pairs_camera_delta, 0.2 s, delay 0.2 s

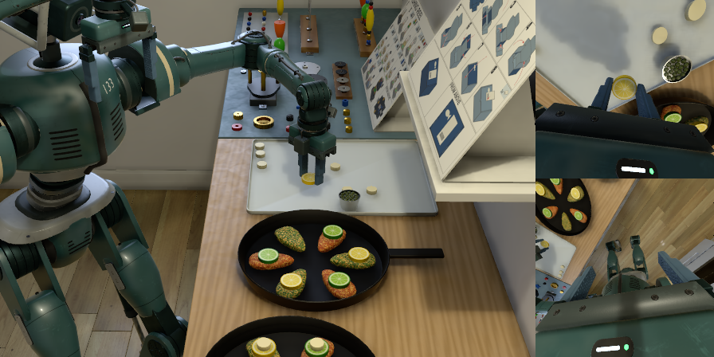R -244 -163 1279, 1 85 53, -66 40 -64, 110. L 103 -8 1790, 1 85 53, 68 38 -63, 40. Base. Camera 1014, -1 -85 -53

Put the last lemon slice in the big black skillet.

R: position x=+0 y=+0 z=+0 | L: position x=-30 y=+48 z=-78 rotation rx=-0.1 ry=+0.0 rz=+0.0 grip=-2 | base forward=+0 left=+0 turn_left=+0.0
